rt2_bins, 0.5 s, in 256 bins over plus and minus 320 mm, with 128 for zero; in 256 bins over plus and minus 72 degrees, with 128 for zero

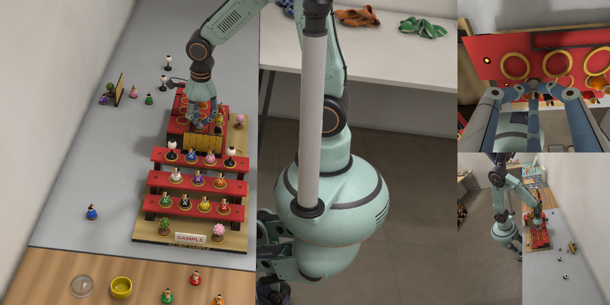R 307 90 860, -5 -3 -100, -7 -100 3, 15, tips 0 -16 146, 14 7 146, -13 7 146. Base. Camera -382 1190 1808, 36 -69 -63, -83 -54 11

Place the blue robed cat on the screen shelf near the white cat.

0 128 128 128 128 128 128 210 128 125 129 130 129 128 125 129 128 128 128 128
